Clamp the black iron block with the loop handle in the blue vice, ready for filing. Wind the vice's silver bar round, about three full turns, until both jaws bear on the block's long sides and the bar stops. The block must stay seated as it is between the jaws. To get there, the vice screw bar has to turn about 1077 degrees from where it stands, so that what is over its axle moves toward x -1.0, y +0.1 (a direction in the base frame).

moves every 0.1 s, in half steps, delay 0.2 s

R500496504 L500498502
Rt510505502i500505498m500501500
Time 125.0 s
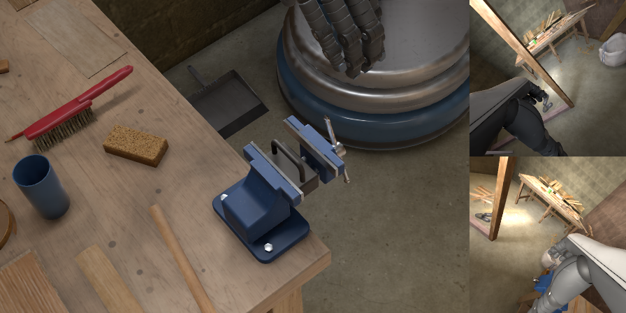C554 R510671422500600501564501423136t521485675i530648677m506649678r482650673l460647646e419611528 L624681503500600500436500577136t521515675i530352677m506351678r482350673l460353646e616684617

Rt552537501i502521490m500513498r500506498l500501499
R500498502t582580481i505540476m500532493r498517494l496506496 L500498504
Rt571615452i507548466m500549483r495541479l491514490
Rt514622433i506534473m501551472r494541477l485526478
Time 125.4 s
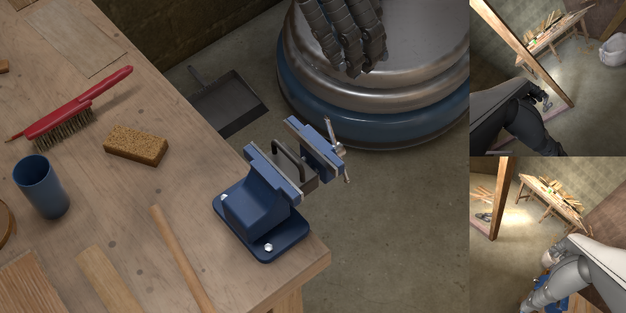C554 R510671423500600501564501423132t556504678i531658673m506657677r482653672l460646646e419611528 L624681503500600501436500577136t521515675i530352677m506351678r482350673l460353646e616684617

Rt474587448i503517484m501534475r495534475l487524479
Rt472540477i501507493m501513488r498513489l492514486
Rt487509496i499503497m500499501
Rt497488510i490469524m499467523r500483513l499499500
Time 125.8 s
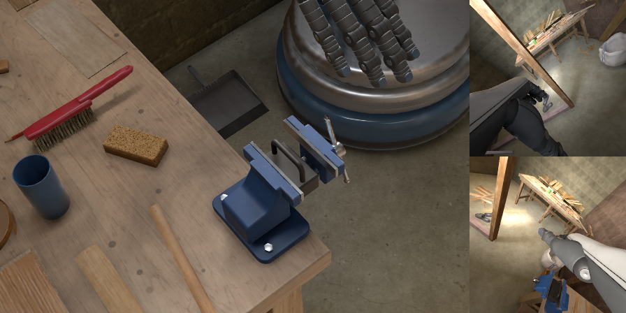C554 R510671422500600501564501423044t590640609i537696646m506715649r476701644l446669628e419611528 L624681503500600500436500577136t521515675i530352677m506351678r482350673l460353646e616684617

Rt490469517i486418540m499393524r503429528l503467519
Rt475450515i490385530m502359473r508373497l515410511
Rt458439500i497410509m503391433r510380442l522392469
Rt461451493m504456436r507432429l517426442
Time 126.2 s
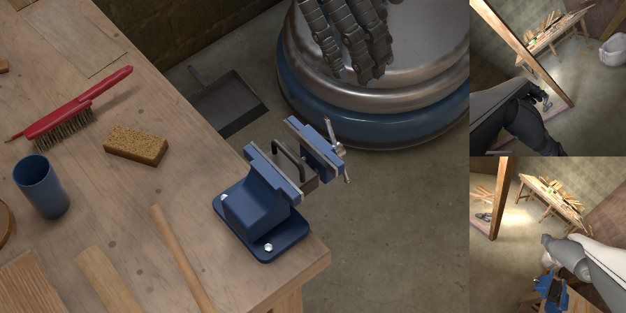C554 R510671422500600501564501423015t580631619i527665670m505670675r476676661l445662634e419611528 L624681503500600501436500577136t521515675i530352677m506351678r482350673l460353646e616684617

Rt475472492l510476448
Rt489491492i500495499m500500493l504499478
Rt494495496i500494498m500500498r500500493l501501492
R502500502498500502500t496496497i500494498
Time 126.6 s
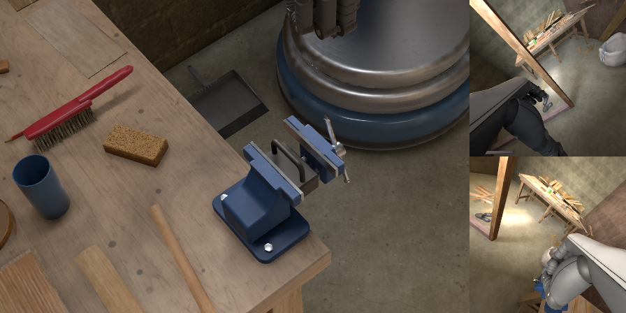C554 R510671422500600501564501423000t534568618i524575679m509562607r486556600l468554589e419611528 L624681503500600500436500577136t521515675i530352677m506351678r482350673l460353646e616684617

R506504501494500505500e508516497
R514514500491500509500i500498500e516534496
R522526502486500516500t500499500e519534490
R530536499480500522500i500498500e518520476
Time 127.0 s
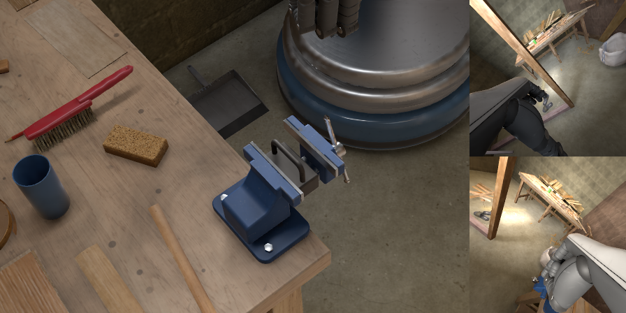C554 R511672422498600499564500423000t530563614i524569677m509562605r486557594l468555585e419612528 L624681503500600501436500577136t521515675i530352677m506351678r482350673l460353646e616684617

R536542496477500527500i500499500e516512466
R540546494475500529500e522516459
R540548494475498529500i500501500
R538548494475498529500
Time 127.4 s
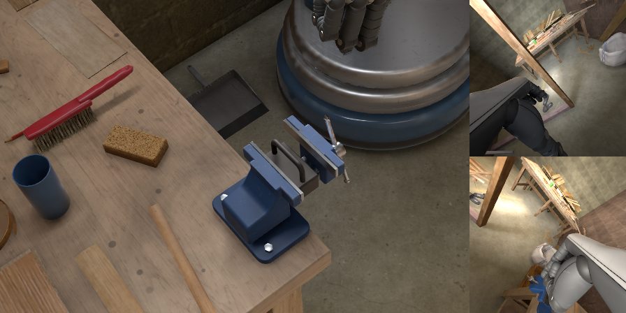C554 R516681420481597485564501423000t530563614i525567677m509562605r486557594l468555585e423617524 L624681503500600501436500577136t521515675i530352677m506351678r482350673l460353646e616684617

R536548494473500527500
R533550492473500527500i500499500
R533552492475498527500i500500501
R531552491475498527500
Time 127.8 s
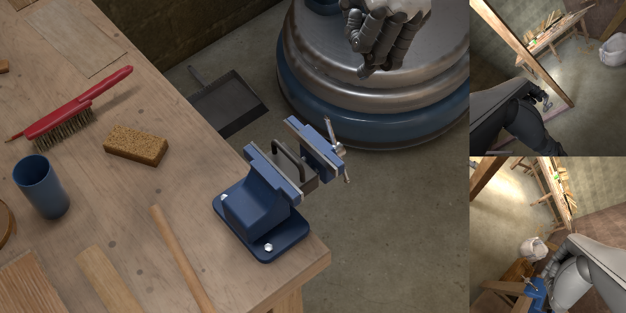C554 R523691417462587469564501423000t530563614i524568677m509562605r486557594l468555585e429623515 L624681503500600501436500577136t521515675i530352677m506351678r482350673l460353646e616684617

R531554489475498527500
R529556487475498529500
R527556485475500529500
R520556482475500527500
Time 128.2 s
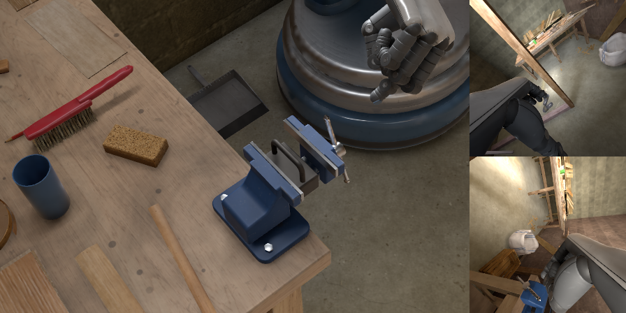C554 R528702414446571455564500424000t530562614i525566676m509562605r486557594l468555585e441637512 L624681503500600500436500577136t521515675i530352677m506351678r482350673l460353646e616684617

R514556476475498527500
R501548474477498527500
R489536475478498524500
R484522480484498518500
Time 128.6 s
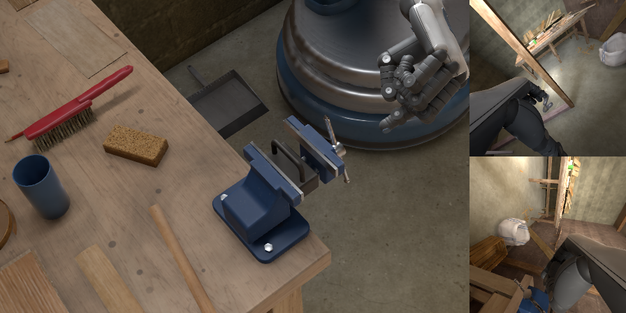C554 R532712408433549444564500424000t530562614i525566676m509562605r486557594l468555585e455652513 L625681503500600500436500577136t521515675i530352677m506351678r482350673l460353646e616684617

R485510488489498511500
R489502495495498507500
hold
R498498502
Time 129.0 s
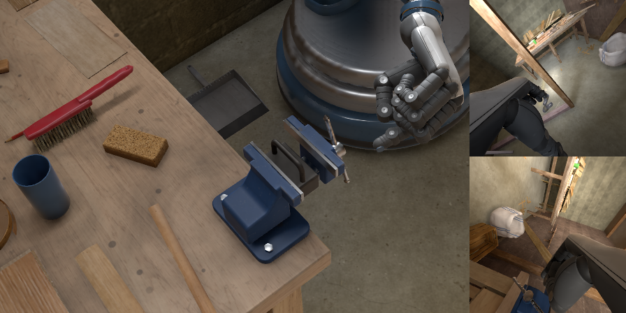C554 R529716403429535439565500424000t530562614i525566676m509562605r486557594l468555585e460656514 L624681503500600500436500577136t521515675i530352677m506351678r482350673l460353646e616684617

Re499496492
hold
hold
hold
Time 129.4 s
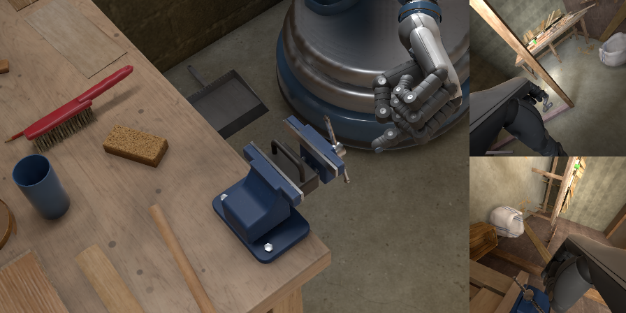C554 R528716404429534438565500424000t530562614i525566676m509562605r486557594l468555585e460656513 L624681503500600500436500577136t521515675i530352677m506351678r482350673l460353646e616684617

hold
hold
R500494504
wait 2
R494494501
R474488497
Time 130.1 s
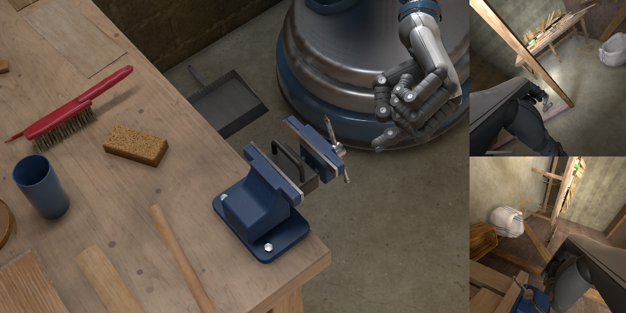C554 R528715404429534439565500424000t530562614i525566676m509562605r486557594l468555585e459655513 L624681503500600500436500577136t521515675i530352677m506351678r482350673l460353646e616684617

R451480495
R443476498
R446474504
R456478521
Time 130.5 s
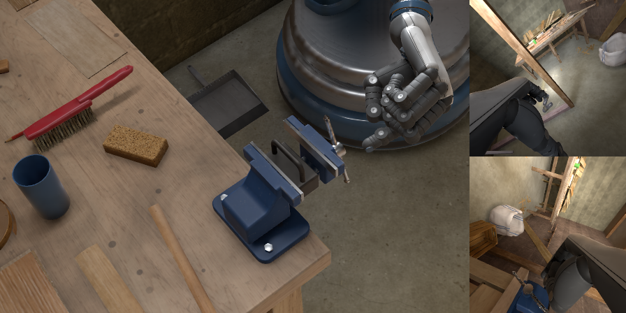C554 R523714403429534439565500424000t530562614i525566676m509562605r486557594l468555585e455652513 L625681503500600501436500577136t521515675i530352677m506351678r482350673l460353646e616684617

R462486536e463470512
R463504548e468478518
R463522550e476490525
R464556544e495510531
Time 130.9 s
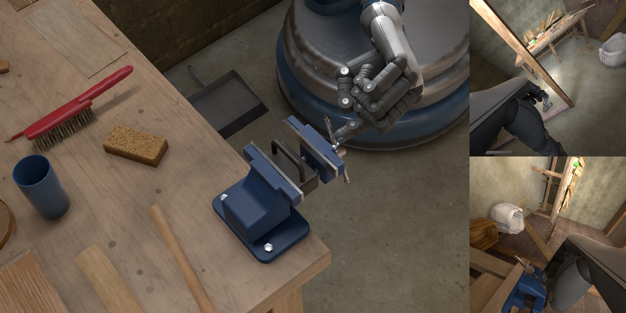C554 R513710406429535438566500425000t530562614i525566676m509562605r486557594l468555585e445644514 L624681503500600501436500577136t521515675i530352677m506351678r482350673l460353646e616684617

R469588533i501493498e513530531
R481606508i502484497e536548518
R494602481i504475495
R496504498500500500500i504474494 L496500496
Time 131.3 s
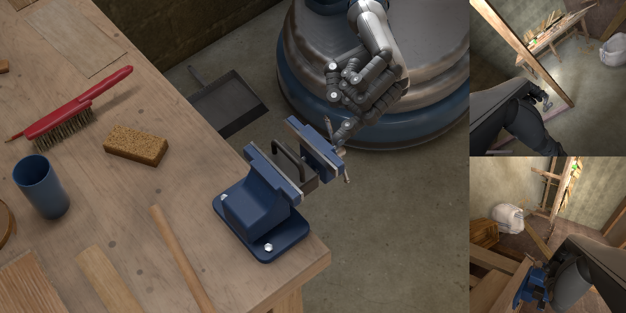C554 R511716412430533436567498426000t530562614i520594682m509562605r486557594l468555585e444644519 L625681504500600500436500576136t521515675i530352677m506351678r482350673l460353646e616683617

R494502505504500500500i505472493 L499504490
R498502498i506463491 L501498494
R496508500i505469491 L502492504
Ri504474491 L503494510
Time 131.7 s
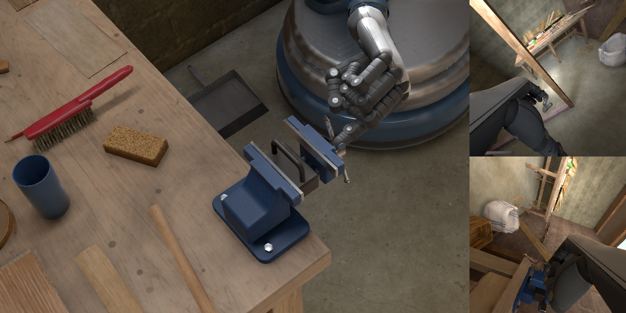C554 R511717410431530434567492426000t530563614i521587681m509562605r486557594l468555585e446648520 L624682503500600501436500577136t521516675i530352677m506351678r482350673l460353646e616684617

R489512513i505474491
R492500503510504503500i505472490
R497480490521506504500i505470489 L498498500
R493468491521506504500i503469488e493472469
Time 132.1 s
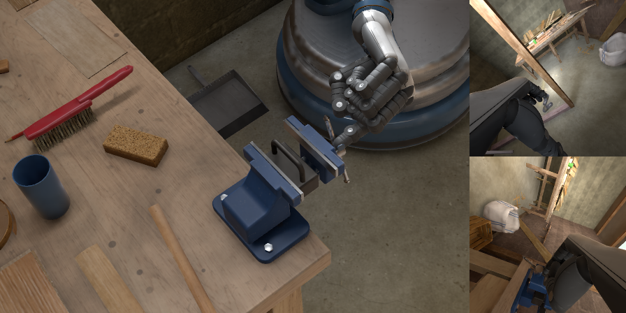C554 R513716409431530434567493426000t530563614i522579680m509562605r486557594l468555585e447648519 L625681503500600501436500577136t521516675i530352677m506351678r482350673l460353646e616684617

R484460500i503469486
R481470510504502502500i503473487
R485486514i505477489
Ri504479490
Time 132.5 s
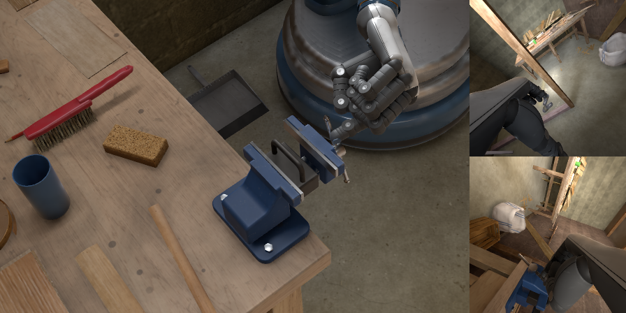C554 R512711406429535439565501424000t530562614i525565676m509562605r486557594l468555585e445643515 L625681503500600501436500577136t521516675i530352677m506351678r482350673l460353646e616683617

L500498504
Ri504479490
R495502513
R492504517i504480491
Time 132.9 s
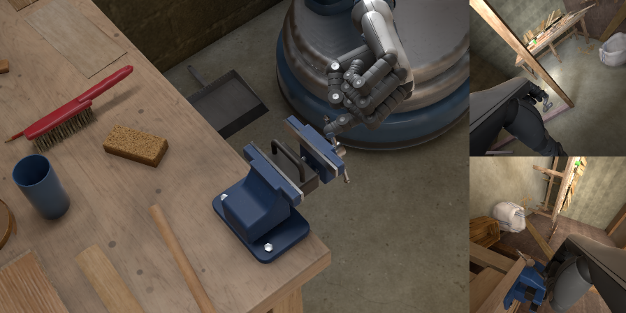C554 R510709406429535439565502424000t530562614i525565676m509562605r486557594l468555585e443642514 L625681503500600501436500577136t521516675i530352677m506351678r482350673l460353646e616683617

R490506519i504481491
R488508521
R488508523
R486510524
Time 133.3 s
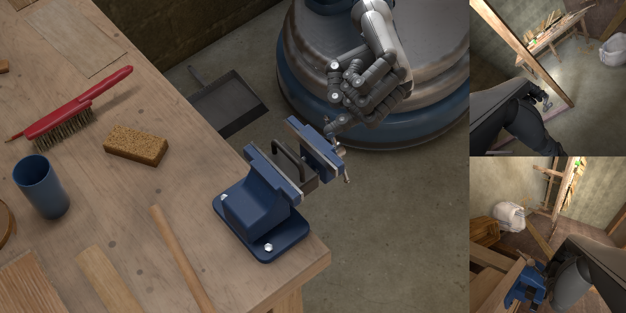C554 R510709407429535439565501424000t530562614i525567677m509562605r486557594l468555585e443642515 L625681503500600501436500577136t521516675i530352677m506351678r482350673l460353646e616683617

R486512522
R484512524 L500498504
R484514524
R483516526i506468487
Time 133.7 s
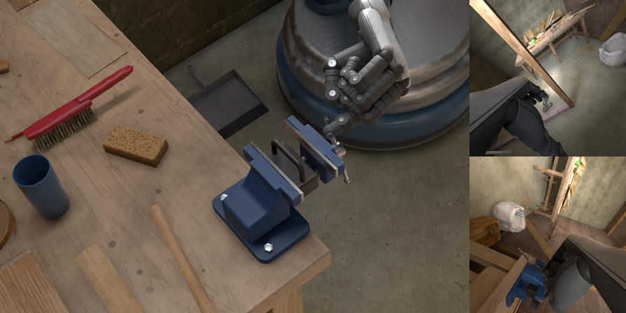C554 R509709408429535439565501424000t530562614i523574679m509562605r486557594l468555585e442641516 L625681503500600501436500577136t521516675i530352677m506351678r482350673l460353646e616683617

R483518526i507466486
R481518528i507463485
R479520528i508461484
R473522533i508459483
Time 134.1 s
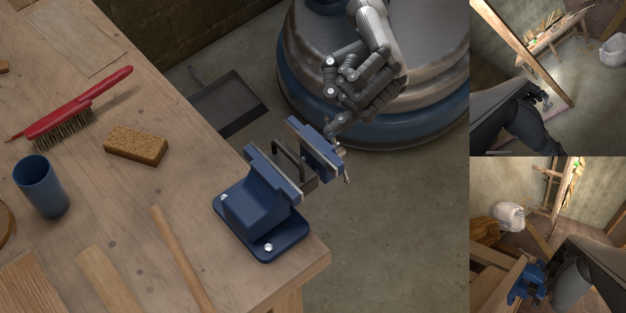C554 R509709410429535439565500424000t530562614i522579680m509562605r486557594l468555585e441641517 L625681503500600501436500577136t521516675i530352677m506351678r482350673l460353646e616683617

R472524535i509457482
R472526535i509455481 L496496504
R471526533
R471528533i510448479
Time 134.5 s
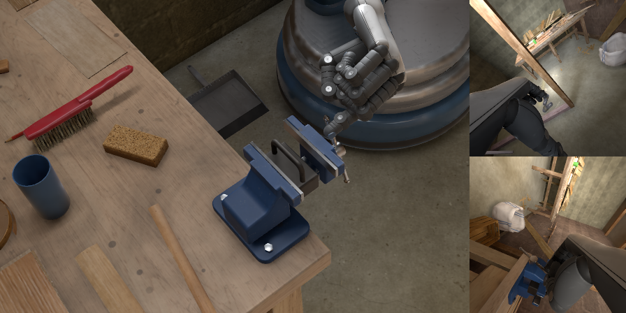C554 R508709411429534438566500425000t530562614i521586681m509562605r486557594l468555585e440640518 L625681503500600501436500577136t521516675i530352677m506351678r482350673l460353646e616683617

R471528533i511445478
R473530531 L500498502
R473530531
R471530531
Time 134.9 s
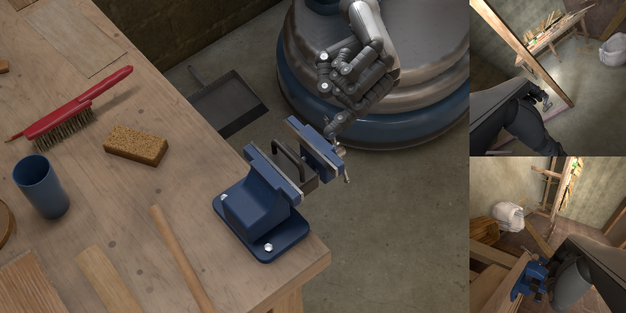C554 R507710413430534438566499425000t530562614i520596682m509562605r486557594l468555585e439640520 L625681503500600500436500577136t521516675i530352677m506351678r482350673l460353646e616683617

R473530529
hold
hold
R476530525
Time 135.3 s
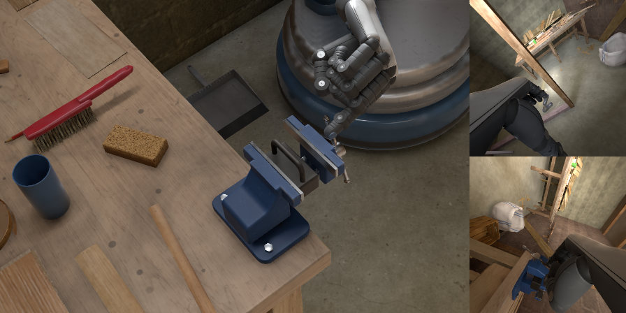C554 R506710415430534437566498425000t530562614i519603683m509562606r486557594l468555585e438639521 L625681503500600500436500577136t521516675i530352677m506351678r482350673l460353646e616683617

R473530527
R471532531e494496503
R469534533
R471534531
R471534531
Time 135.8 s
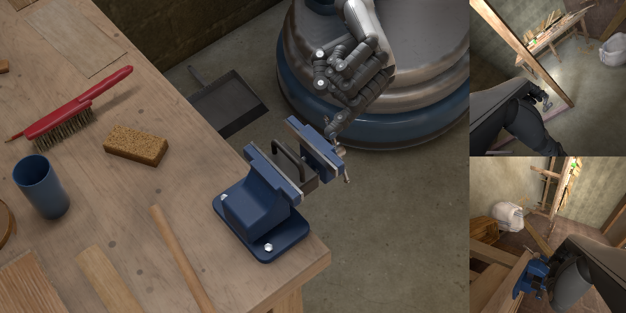C554 R505710416430534437566498425000t530562614i519606683m509562606r486557594l468555585e438639521 L625681503500600500436500577136t521516675i530352677m506351678r482350673l460353646e616683617

R471534531
R471536531
R471536531
R471536531
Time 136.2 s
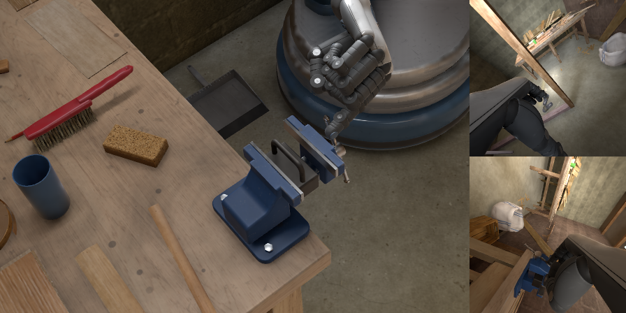C554 R504711417430534437566497425004t530562614i518614682m509562606r486557594l468555585e437638521 L625681503500600500436500577136t521516675i530352677m506351678r482350673l460353646e616684617

R471536531
R473536529m499500500
hold
hold
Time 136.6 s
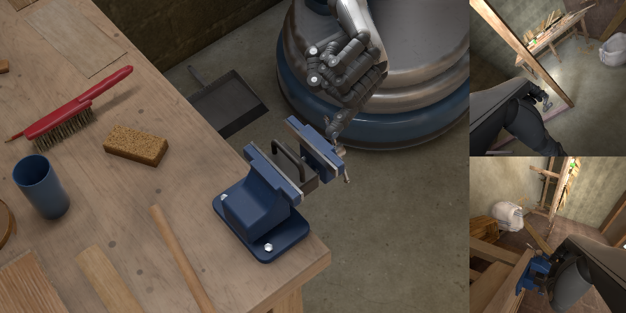C554 R503711418430534437566496425008t530562614i517622682m509562606r486557594l468555585e436638523 L625681503500600500436500577136t521516675i530352677m506351678r482350673l460353646e616684617

Ri516411479
R482528518m499500500
R499516494
R520502464i517411479m498500500
R538490442e543524453
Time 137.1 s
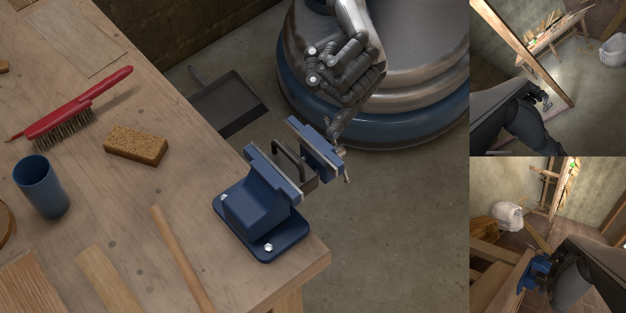C554 R503712419430534437566496425009t530562614i516625681m508562606r486557594l468555585e436638523 L625681503500600500436500577136t521516675i530352677m506351678r482350673l460353646e616684617

R544488437e551526450 L500498502
R545504451e554534464
R549526467e558544478
R548560475i506482489m501500500e565552489
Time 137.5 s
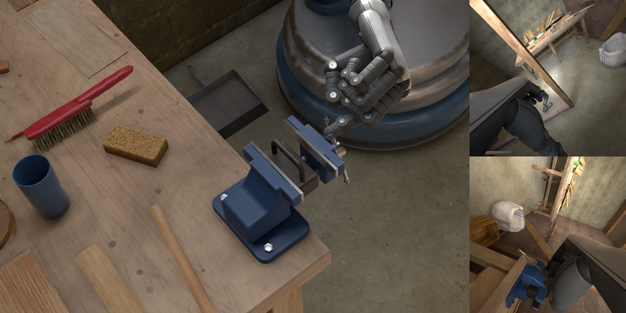C554 R510710406428534439565501424000t530562614i525565676m506562606r486557594l468555585e444643515 L624681503500600501436500577136t521516675i530352677m506351678r482350673l460353646e616684617

R537584474i505488493e566554495
R519590476i501503502m501500500e556544500
R502592486i500511505m501500500e541534506
R495550490i500509504e520514502
